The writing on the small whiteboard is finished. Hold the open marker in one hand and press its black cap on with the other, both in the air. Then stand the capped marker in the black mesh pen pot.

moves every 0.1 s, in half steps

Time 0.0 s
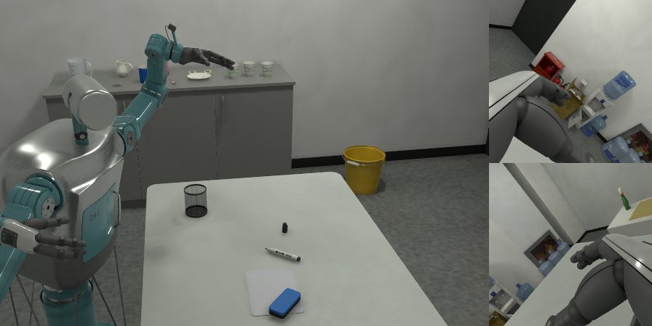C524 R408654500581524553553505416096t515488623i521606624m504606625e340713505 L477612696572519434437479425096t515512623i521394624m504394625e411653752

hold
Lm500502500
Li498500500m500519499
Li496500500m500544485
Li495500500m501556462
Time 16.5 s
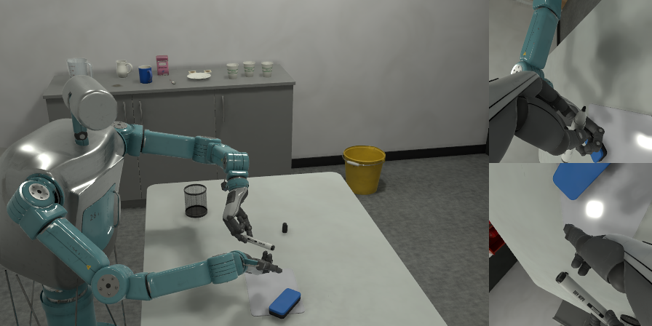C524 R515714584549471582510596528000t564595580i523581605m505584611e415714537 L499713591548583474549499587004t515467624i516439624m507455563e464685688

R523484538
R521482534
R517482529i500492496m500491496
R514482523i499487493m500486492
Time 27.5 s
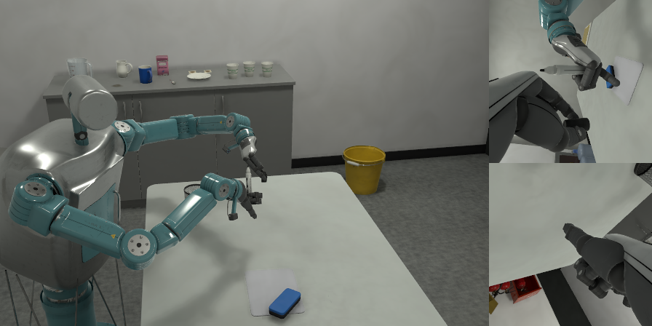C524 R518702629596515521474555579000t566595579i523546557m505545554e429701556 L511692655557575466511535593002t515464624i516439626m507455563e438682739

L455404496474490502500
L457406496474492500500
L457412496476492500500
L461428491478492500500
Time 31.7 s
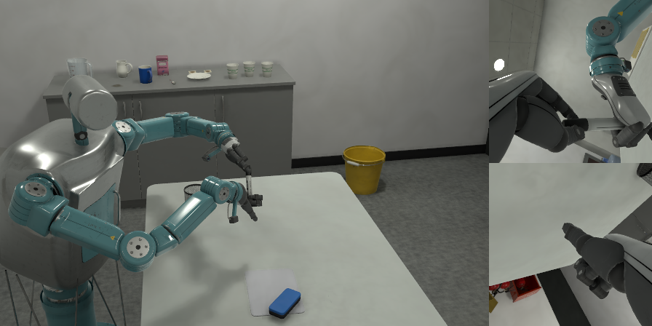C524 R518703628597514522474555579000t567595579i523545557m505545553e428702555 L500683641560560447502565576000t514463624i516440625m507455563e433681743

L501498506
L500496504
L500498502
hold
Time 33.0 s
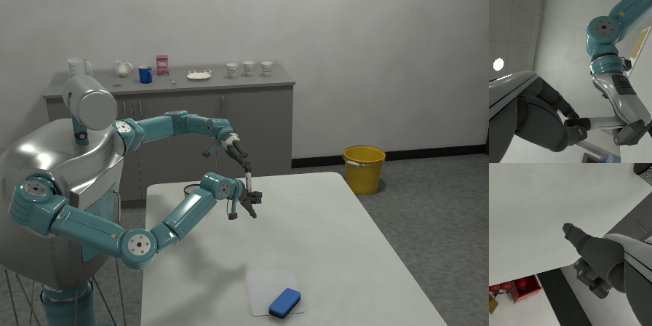C524 R517701629597515521474555580000t566595579i523545557m505545553e429701556 L500680643560561448502564576002t517464624i517440625m507455563e432681744

Lt502487496
L500496502
hold
hold
Ri501502496m500502495
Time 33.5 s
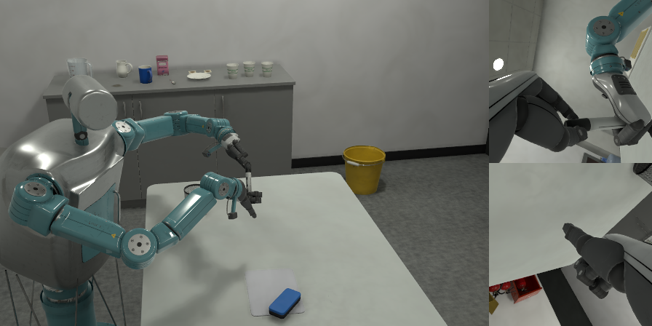C524 R517701629597516521474554580000t566595579i523545557m505545554e429700556 L500680643560561448502564577002t517465625i516440625m507455562e432680744

Ri500501503m500500504
Ri500505516m500503524
Ri500512529m500513537
Ri500513523m500516530
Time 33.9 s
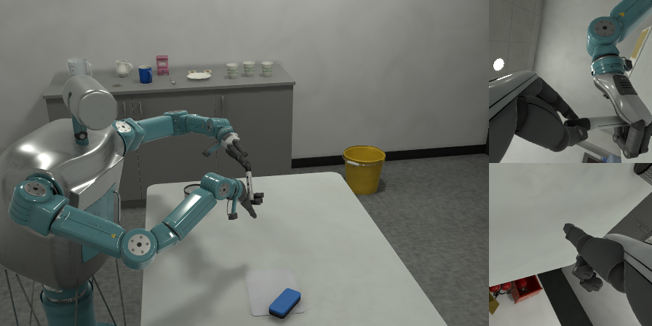C524 R518702629597516521474555580000t565596579i522551578m505549581e429700556 L500680643560561448502564576002t518465625i516440625m507455562e432680744

Ri500510516m500512517
Ri500505507m500507507
Ri500502503m500502504 Lt500486495
hold
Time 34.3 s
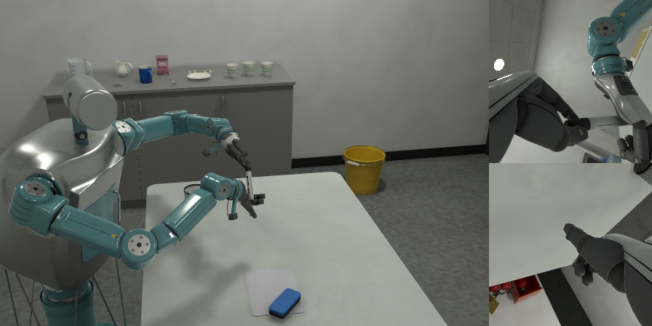C524 R518702629597516521474554580000t565596579i522558588m505559592e429701556 L500680643560560448502565576002t518465624i516440625m507455562e432680744

L499492506
L497482512
L498470522
L497458532
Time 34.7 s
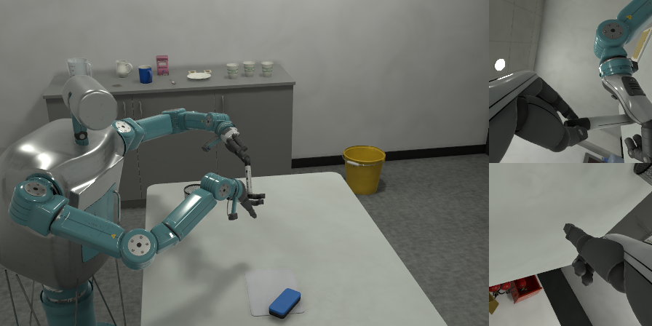C524 R518702629597516521474554580000t565596579i522559588m505559593e429701556 L499675647560561448502565576002t517465624i516440625m507455562e430679745

L492442543502502502500
Ri500504506m500505506 L484440548504504504500
Ri500515513m500517514 L461472538511510509500t499486496
Ri501520515m500523517 L438512526517516515500
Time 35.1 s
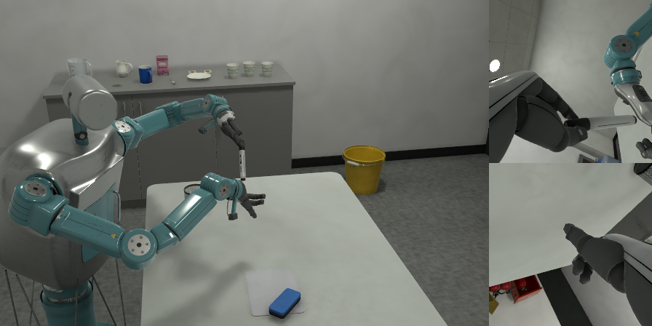C524 R518702629597516521474554580000t565596579i522567598m505569603e429701556 L493667656554566448503560580002t517465624i516440625m507455562e425674748

Rm500517511 L429536534522516518500
Ri500509505m500511505 L432542552524512518500
L436538568525506514500
L438534576525502512500e413450518
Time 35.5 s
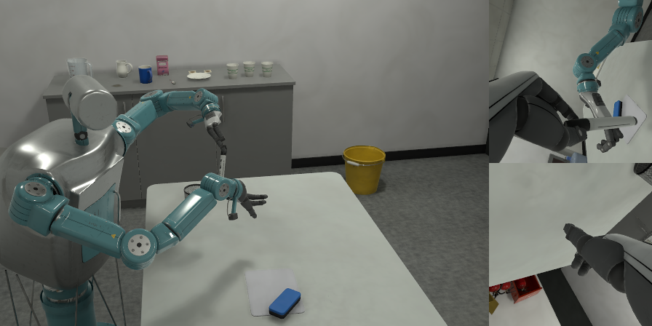C524 R518702629597516521474554580000t565596579i523580605m505584611e429701556 L478676668543580458503545589002t516465625i516440625m507455562e411665754

Ri500501500 L439530578525500512500e413460512
L441524580527496512500
L440518576527492510500
L442512569525488508500
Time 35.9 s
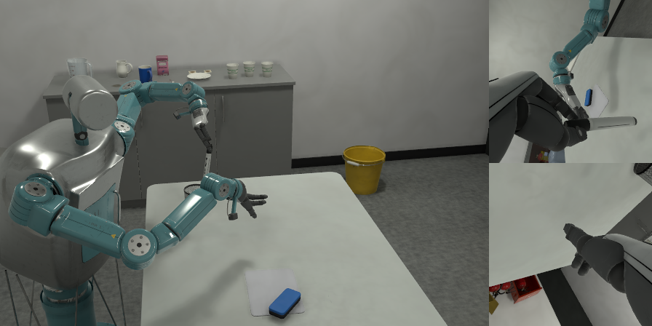C524 R518702629597516521474554580000t565596579i523581605m505584611e429701556 L465681685539589476496528596002t516465625i516440625m507455562e391656756

L449512561521488506500
L458516552516488505500
L473524535510492503500
L485532517506496501500
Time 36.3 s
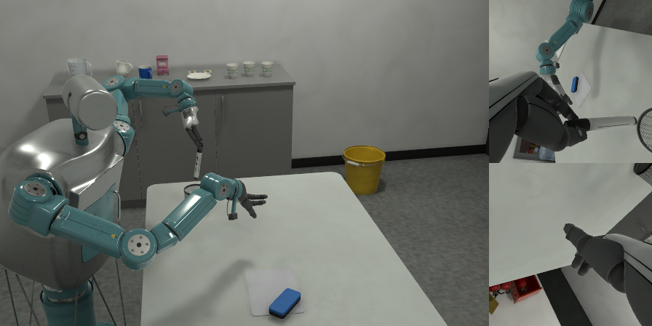C524 R518702629597516521474554580000t565596579i523581605m505584611e429701556 L458685695538592488489518598002t516465625i516440625m507455562e376651753

L497530506
L498522500
L500510500
hold
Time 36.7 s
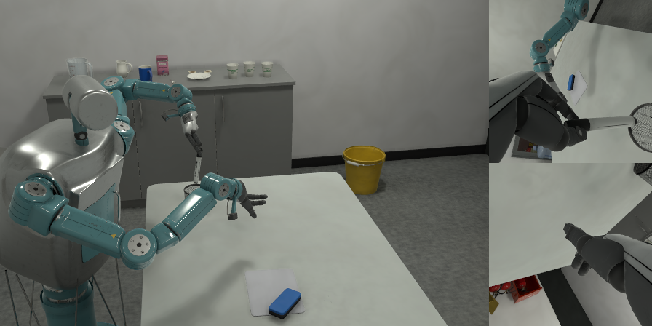C524 R518702629597516521474554580000t565596579i523581605m505584611e429701556 L457689696538592488488517598002t516465625i516440625m507455562e374651753

L500500500
hold
L500500500
hold
hold
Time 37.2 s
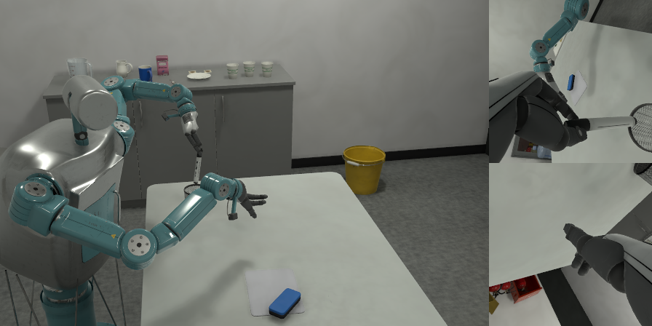C524 R518702629597516521474554580000t565596579i523581605m505584611e429701556 L457689696538592488488517598002t516465625i516440625m507455562e374651753

L502506500502504502500
L502514500504508504500e519508506
L502530500505512506500
L502546498505512506500
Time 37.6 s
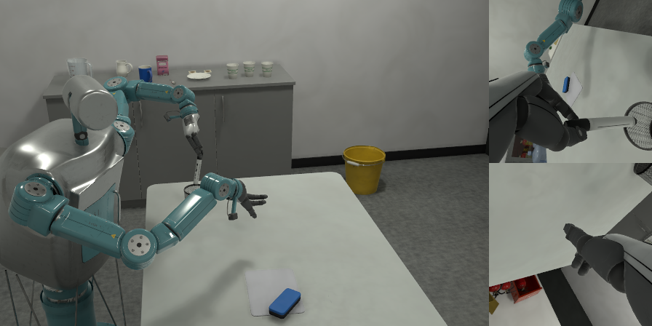C524 R518702629597516521474554580000t565596579i523581605m505584611e429701556 L457692696535593489493515599002t516465625i516440625m507455562e377652754

L502558498502510504500
L500566500
L498564500
L498558500
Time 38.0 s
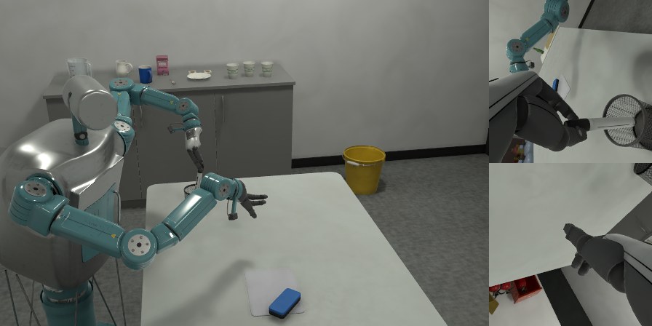C524 R518702629597516521474554580000t565596579i523581605m505584611e429701556 L458706695533594488497514599002t516465625i516440625m507455562e381653754

L500550500502500500500
L500542500e510510503
L500534500
L500528500
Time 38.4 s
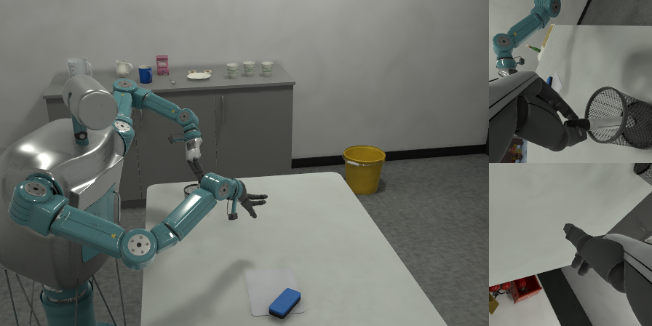C524 R518702629597516521474554580000t565596579i523581605m505584611e429701556 L458715695533594489498513599002t516465625i516440625m507455562e383655755

L500520500
L500514500
hold
L500502500
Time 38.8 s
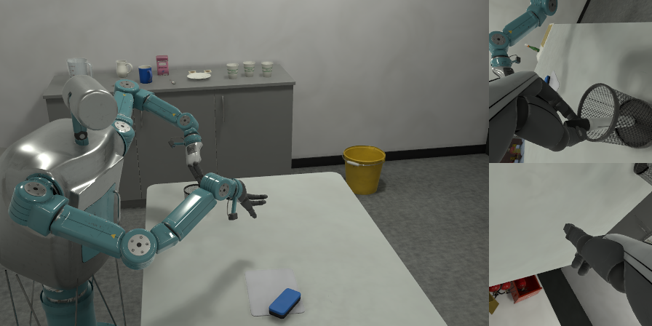C524 R518702629597516521474554580000t565596579i523581605m505584611e429701556 L458719695533594489498513599002t516465625i516440625m507455562e384655755

hold
hold
hold
hold
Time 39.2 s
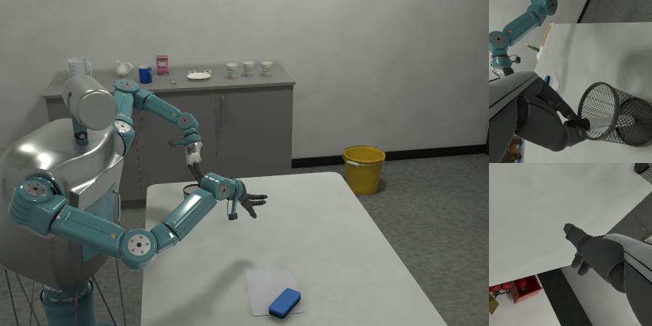C524 R518702629597516521474554580000t565596579i523581605m505584611e429701556 L458719695533594489497513599002t516465625i516440625m507455562e384655755

hold
Lt500493498i501508498
Lt499500500i500501500
Lt500501500i500499500
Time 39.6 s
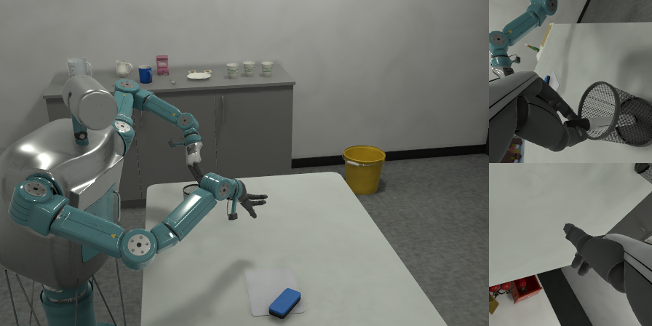C524 R518702629597516521474554580000t565596579i523581605m505584611e429701556 L458719695533594489497513599003t516466625i515439626m507455562e384655755

Lt500502500i500499500
Lt500502500i500498500
Lt500502500i500497500
Lt500508499i500493499m500501504
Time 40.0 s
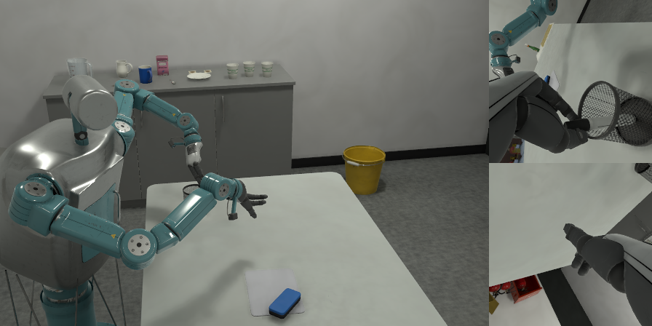C524 R518702629597516521474554580000t565596579i523581605m505584611e429701556 L458719695533594489497513599007t515468625i515437626m507455562e384655755

Lt500507499i500495499
Lm499501508
Lt500502500m499501507
L502496502t500505500i500495500m500500503
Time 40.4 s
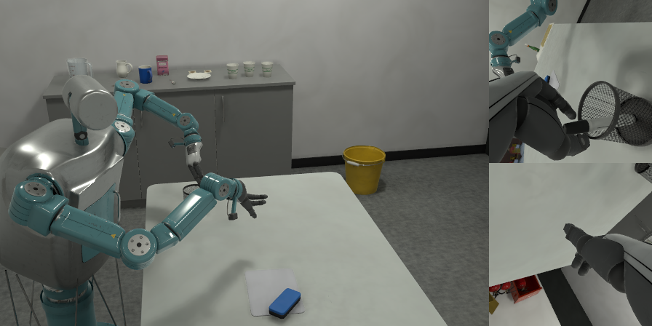C524 R518702629597516521474554580000t565596579i523581605m505584611e429701556 L458719695533594489497513599015t515475624i515432625m506457570e384655755

L502486502t500510500i500490500m500500502
L506472503t500515500i500485500m500500502
L509456505m500500503
L511444507
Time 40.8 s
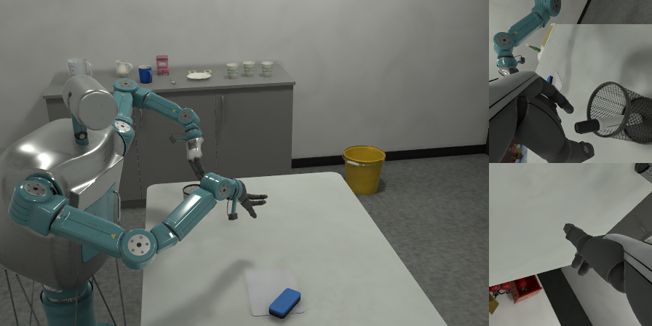C524 R518702629597516521474554580000t565596579i523581605m505584611e429701556 L459713696533594489497513599035t515488624i515418625m506457573e383654755

L509438505
L504440502e494504501
L502448500m500500501e498504500
L502462500
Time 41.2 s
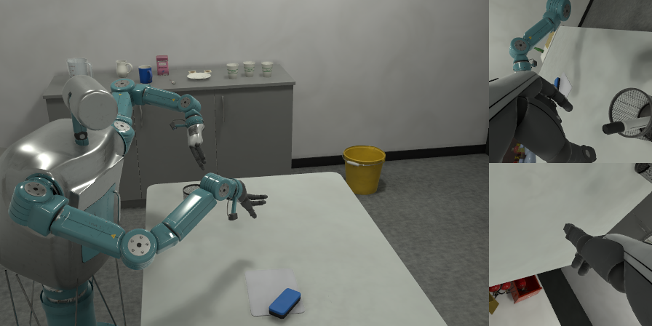C524 R518702629597516521474554580000t565596579i523581605m505584611e429701556 L460700697533594489497513599039t515491624i515416625m506457574e382654755

L500474500
L500484500
hold
hold
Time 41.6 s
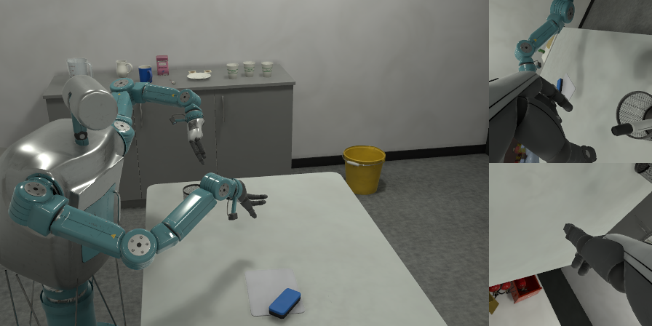C524 R518702629597516521474554580000t565596579i523581605m505584611e429701556 L460696697533594489497513599039t515491624i515416625m506457574e382654755

hold
hold
hold
hold
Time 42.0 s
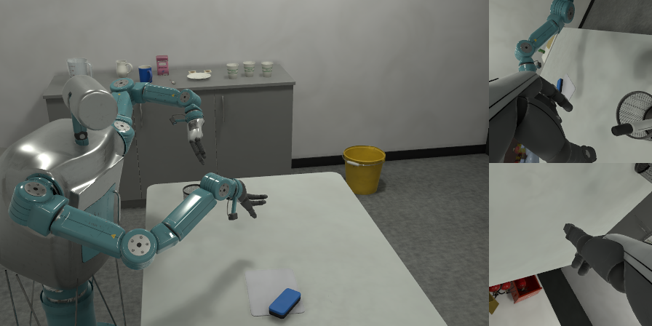C524 R518702629597516521474554580000t565596579i523581605m505584611e429701556 L460697697533594489497513599039t515491624i515416625m506457574e382654755

hold
hold
hold
hold
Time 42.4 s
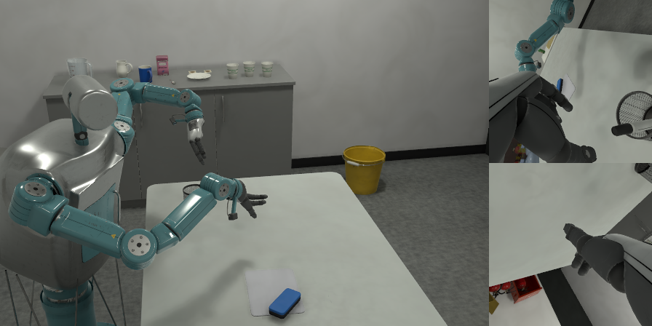C524 R518702629597516521474554580000t565596579i523581605m505584611e429701556 L460697697533594489497513599039t515491624i515416625m506457574e382654755

done
